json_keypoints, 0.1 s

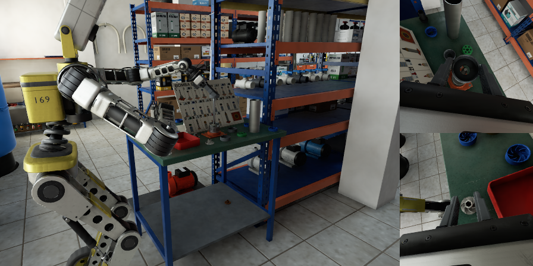R 349 49 53, -4 71 -71, 100 5 0, 29. L 675 83 223, 62 -35 -70, -49 -87 0, 52. Base. Camera 50 -1095 426, 40 87 -30, 91 -42 -2
{"right": {"points": [353.2, -36.2, 137.3, 324.2, 47.4, 52.7, 373.2, 50.1, 52.8]}, "left": {"points": [601.0, 124.5, 307.6, 657.6, 51.5, 223.0, 693.0, 114.3, 223.2]}, "base": [0.0, 0.0, 0.000]}

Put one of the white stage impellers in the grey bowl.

{"right": {"points": [355.0, -36.1, 118.4, 324.4, 46.9, 33.7, 373.3, 50.5, 33.7]}, "left": {"points": [601.0, 124.5, 263.6, 658.5, 53.0, 179.0, 692.1, 112.8, 179.2]}, "base": [-0.3, 0.0, 0.000]}
